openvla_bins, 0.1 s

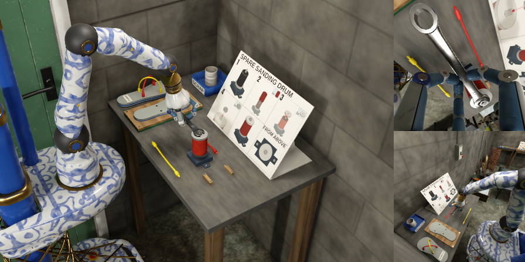R -46 -33 1806, 22 74 64, 85 18 -49, 9, tips 0 -8 132, 21 11 133, -6 1 133. Base. Camera 1248, 0 -77 -64

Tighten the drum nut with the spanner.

133 126 130 128 138 137 0 128 128 128 128 128 128 128 128 128 128 128 128
